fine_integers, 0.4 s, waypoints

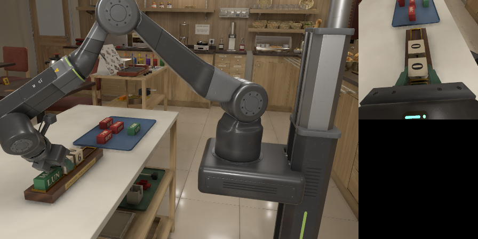R 581 170 54, 0 -71 -70, -100 0 0, 43. Base. Camera 86 878 464, 18 -93 -31, -98 -20 2
58083,17006,5410,17603,-17546,7356,4342,0,0,0

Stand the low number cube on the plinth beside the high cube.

58049,16935,5326,17592,-17538,7366,5644,-3,-23,-2
